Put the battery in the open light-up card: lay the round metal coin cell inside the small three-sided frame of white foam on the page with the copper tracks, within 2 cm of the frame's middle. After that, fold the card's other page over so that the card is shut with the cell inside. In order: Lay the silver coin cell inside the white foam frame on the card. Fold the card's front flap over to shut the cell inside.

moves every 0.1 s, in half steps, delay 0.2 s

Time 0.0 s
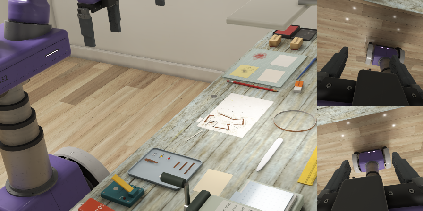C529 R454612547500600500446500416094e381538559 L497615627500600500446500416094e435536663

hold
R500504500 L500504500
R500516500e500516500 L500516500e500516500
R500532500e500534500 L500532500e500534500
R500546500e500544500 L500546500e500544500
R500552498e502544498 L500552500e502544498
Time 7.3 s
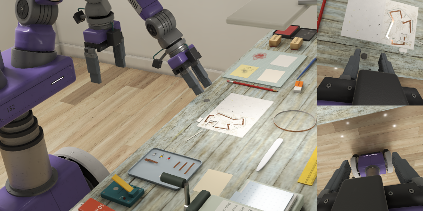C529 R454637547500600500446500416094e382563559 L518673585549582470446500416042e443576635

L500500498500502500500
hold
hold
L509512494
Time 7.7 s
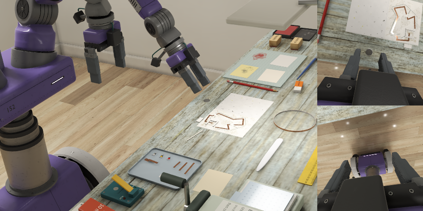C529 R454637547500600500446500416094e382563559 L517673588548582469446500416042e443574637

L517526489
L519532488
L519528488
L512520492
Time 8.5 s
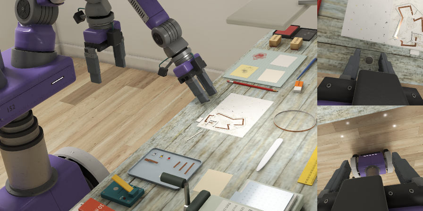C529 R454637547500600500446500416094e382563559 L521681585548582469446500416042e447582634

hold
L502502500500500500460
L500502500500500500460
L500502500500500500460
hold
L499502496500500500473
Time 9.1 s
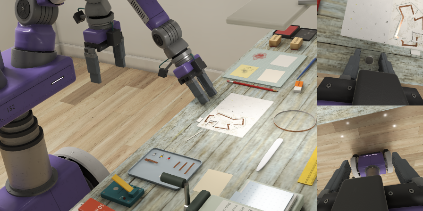C529 R454637547500600500446500416094e382563559 L521681585548582469446500416042e448583634

hold
hold
hold
L500480492
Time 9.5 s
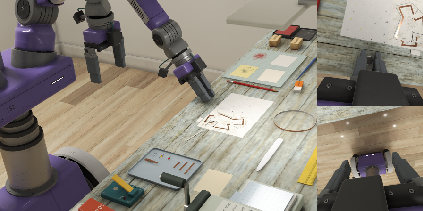C529 R454637547500600500446500416094e382563559 L521681584548582469446500416019e448583634

L500460480
L502462453
L502480451
L499494473
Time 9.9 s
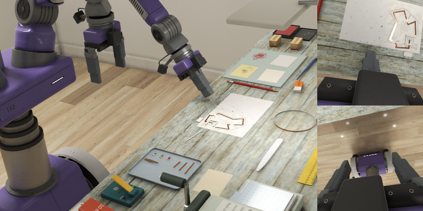C529 R454637547500600500446500416094e382563559 L522676581548582469446500416000e446581634

R500500500 L501498494
hold
hold
L500502510508500512540
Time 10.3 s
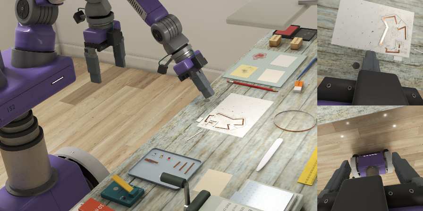C529 R454637547500600500446500416094e382563559 L522674576548582469446500416000e446582631

L497504524515500524540
L498504530519500528540
L497504526519500528535
L499508524519498528500
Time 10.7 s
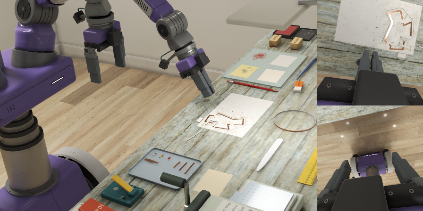C529 R454637547500600500446500416094e382563559 L521675579538589476446500416015e448584634

L499516524517500528500
L501526515510500519500
L505532503
L503524496
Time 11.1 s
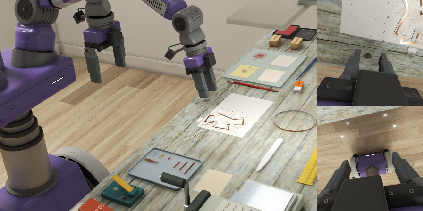C529 R454637547500600500446500416094e382563559 L521678585519597488446500416043e453593634

L502514498
L502508500
L502508500
L500506500
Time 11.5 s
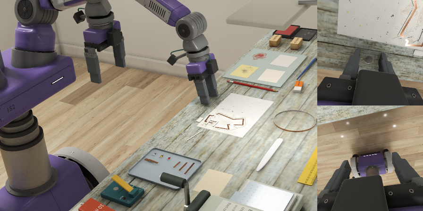C529 R454637547500600500446500416094e382563559 L522682584518598489446500416043e455598632

hold
hold
L500504500500500500497
hold
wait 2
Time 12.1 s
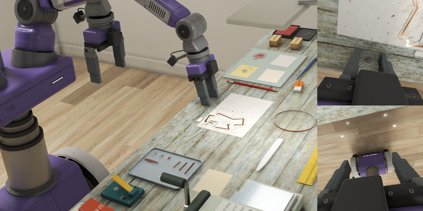C529 R454637547500600500446500416094e382563559 L522683584518598489446500416043e455599632

L500504500500500502497
hold
L498504500500500500497
hold
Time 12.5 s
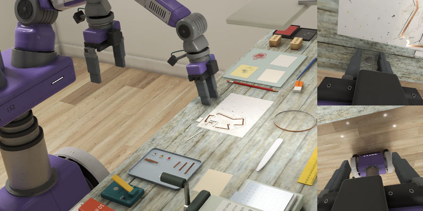C529 R454637547500600500446500416094e382563559 L522683584517598489446500416037e455599632

L498504498500500500497
hold
L500504500500500502497
hold
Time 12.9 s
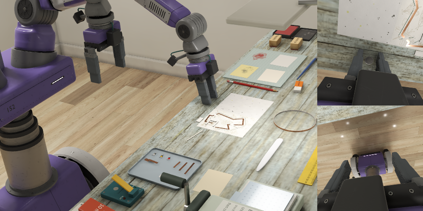C529 R454637547500600500446500416094e382563559 L522683584518598489446500416031e455599632

L500504500500500500497
hold
L498504498500500500497
hold
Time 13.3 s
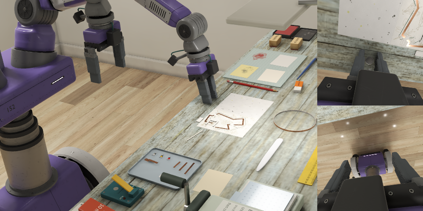C529 R454637547500600500446500416094e382563559 L522683585518598489446500416025e455599632

L498504498500500500497
hold
L500504500500500500497
hold
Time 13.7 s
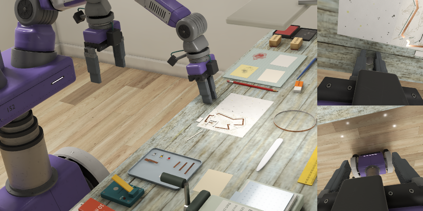C529 R454637547500600500446500416094e382563559 L522683584518598489446500416020e455599632

L500504500
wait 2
L500498500
L500490498
L501478484496502497500
L501470467495502493500
L498476449494500489500
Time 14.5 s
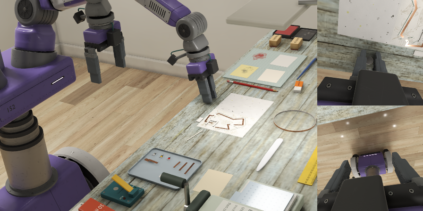C529 R454637547500600500446500416094e382563559 L522681584518598489446500416019e455599632

L501488435492500488500
L501496429490500488500
L501498425491502486500
L501498425491502486500
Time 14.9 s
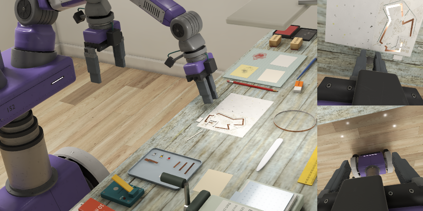C529 R454637547500600500446500416094e382563559 L522677572525595483446500416019e452598628

L501500429490500488500
L501508439492500488500
L500514453494502491500
L499510473
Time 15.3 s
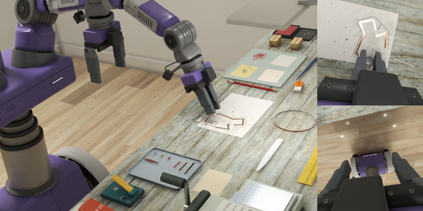C529 R454637547500600500446500416094e382563559 L522677555534591477445500416019e449603619

L502504492498500498500
hold
hold
L500504498
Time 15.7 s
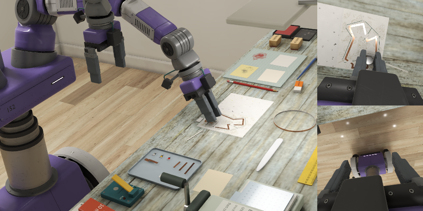C529 R454637547500600500446500416094e382563559 L522679551538589475445500417019e448607615

L499510496
L498510498
L500506500
hold
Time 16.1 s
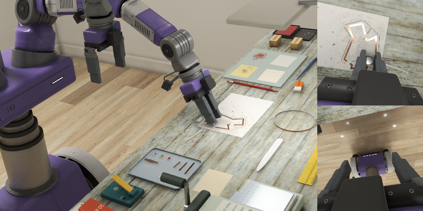C529 R454637547500600500446500416094e382563559 L522680550538589475445500417019e448608615

L500502500500500500511
hold
hold
hold
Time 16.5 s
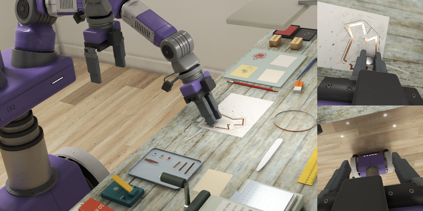C529 R454637547500600500446500416094e382563559 L522681550538589475445500417019e448609615

hold
hold
R535520501495492487460 L499474514500500500526
R569540502491486474460 L502452531
R581546505488484469460 L519462555500500502500
